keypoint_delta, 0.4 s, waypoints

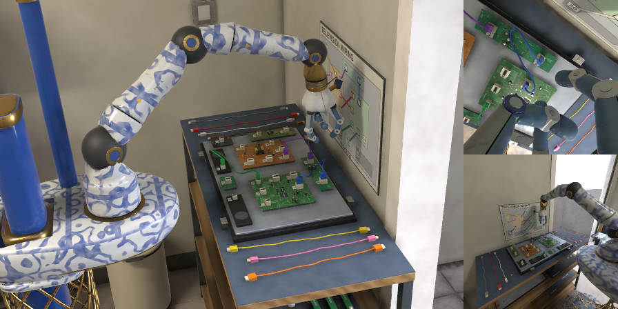R 202 855 1625, 11 99 7, 26 4 -97, 40, tips 0 29 102, 24 14 147, -24 14 147. Base. Camera 1053, -3 49 87, 100 6 0

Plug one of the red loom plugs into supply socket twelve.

R500500501500500496498500505t500500501i501499500m500500500 B501560500
